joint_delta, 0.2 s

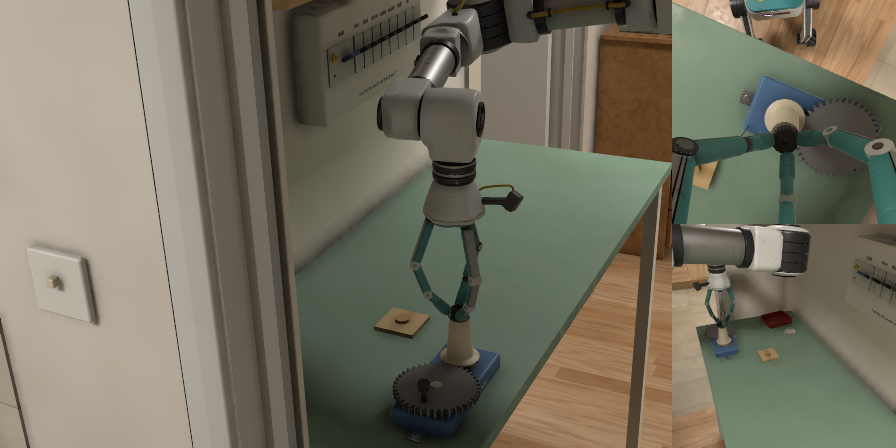R joints 82 26 -95 98 -99 83 -162, 458 -2 123, 1 0 -100, 59 81 1, 17, tips 0 -16 198, 16 10 198, -6 7 197. Torso joints 480. Base. Camera 562 1262 844, 4 -91 -42, -100 -2 -6

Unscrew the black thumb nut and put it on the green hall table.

R500501500500500500498485t501517494i480475488m503498499 B500500500
